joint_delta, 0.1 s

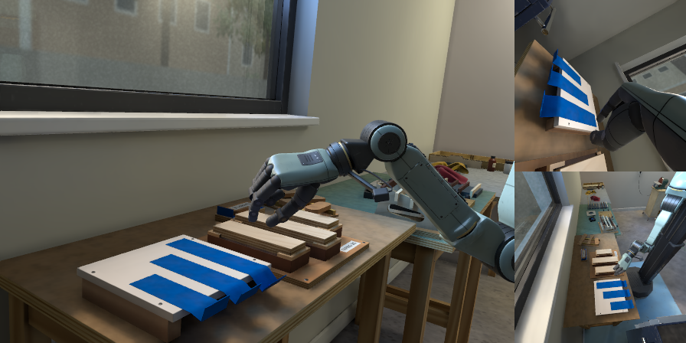R joints -33 3 129 -2 -70 -29, 541 292 78, 55 -2 -84, 52 79 32, 10, tips 19 36 149, 21 76 150, 8 53 89, -13 49 80. Torso joints 763. Base. Camera 162 986 304, 49 -85 -18, -86 -51 8

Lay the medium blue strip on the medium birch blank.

R428488496377535650496t500505499i501495498m500500499r500500499 B500500500
